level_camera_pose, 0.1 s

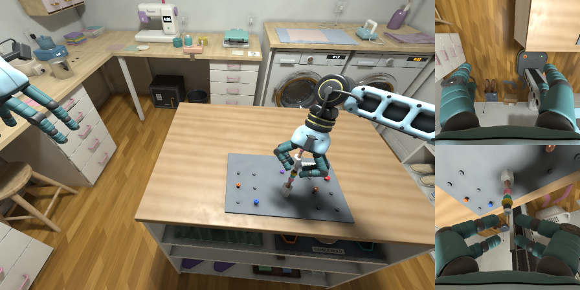R 204 417 298, -22 93 -31, 82 0 -58, 21, tips 19 -19 109, 19 19 109, -19 18 109, -19 -19 109. L -350 238 273, 0 100 0, 100 0 -9, 112, tips 19 66 131, 19 -66 131, -19 -66 131, -19 66 131. Base. Camera 561, 0 72 69, 100 0 0
R551604325478593469582500442021t500500500i500500500m500500500r500500500 L412560318500600500600500491112t500500500i500500500m500500500r500500500 B500500500

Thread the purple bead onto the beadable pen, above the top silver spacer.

R552600330484595473586500449021i500501499r500501500
